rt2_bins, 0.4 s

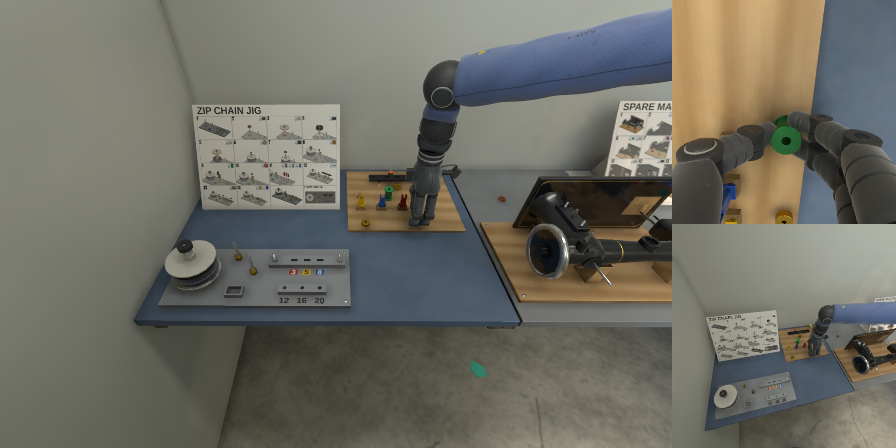R 752 -293 37, 0 0 -100, -100 10 0, 10, tips 0 -18 176, 15 13 178, -15 15 178. Base. Head -5 43. Camera 139 -13 596, 73 -6 -68, -9 -100 0

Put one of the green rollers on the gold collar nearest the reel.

0 125 147 137 128 128 130 255 128 128 128 128 127 127 128 126 127 128 128 128 128 128
